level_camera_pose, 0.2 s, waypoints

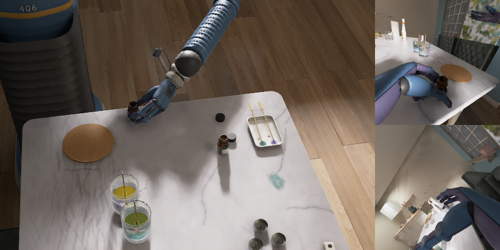R -492 886 856, 97 -9 -20, -21 -1 -98, 116, tips 15 -27 139, 23 111 142, 6 111 142, -11 111 137. L -148 1215 1186, -81 58 -10, -5 10 99, 45, tips 15 -12 144, 24 -72 142, 6 -72 142, -9 -31 71. Camera 1243, 2 73 68, 100 -2 0
R377722464597491480479499402116t500500500i500500500m500500500r500500500 L463804547419558490495510599045t500500500i500500500m500500500r500500500

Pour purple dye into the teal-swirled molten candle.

L463804547419558490495510599042t499495500i500501500m500501500r500500498
